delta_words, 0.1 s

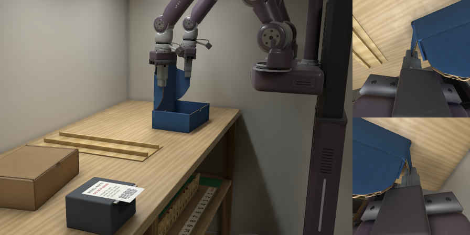R 56 252 1870, -3 100 1, -16 -2 99, 3. L -51 253 1610, -2 100 0, 81 2 59, 3. Base. Camera 447, 0 23 97, 100 -2 0

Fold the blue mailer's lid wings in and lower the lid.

R right 1 down 1 near 9 cw 7 open 3 L right 6 down 1 away 5 ccw 8 open 2 B500500500
